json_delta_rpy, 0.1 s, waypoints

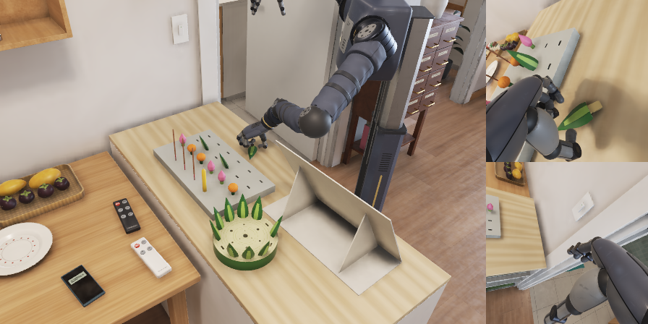R 402 -181 455, 0 0 -100, 100 0 0, 96, tips 15 -12 123, 21 106 124, 4 106 125, -13 107 122, -28 104 102. L 440 152 26, 0 0 -100, -100 10 0, 28, tips 16 -17 107, 16 -77 107, 6 -44 74, -10 -41 66, -22 -39 59. Base. Camera 412 1485 959, 4 -80 -60, -100 -6 2

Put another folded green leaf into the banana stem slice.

{"right": {"position": {"x": -0.2, "y": 0.4, "z": 0.2}}, "left": {"position": {"x": 0.0, "y": 0.0, "z": -24.0}, "rotation": {"roll": 0.0, "pitch": -0.6, "yaw": 0.6}, "grip": 0.31, "thumb": {"thumb_x": -0.2, "thumb_y": 1.4, "thumb_z": 0.1}, "index": {"index_x": -0.1, "index_y": 0.0, "index_z": -0.3}, "middle": {"middle_x": 0.0, "middle_y": 0.3, "middle_z": 0.2}, "ring": {"ring_x": 0.0, "ring_y": 0.0, "ring_z": 0.2}, "little": {"little_x": 0.6, "little_y": 0.0, "little_z": -1.4}}}
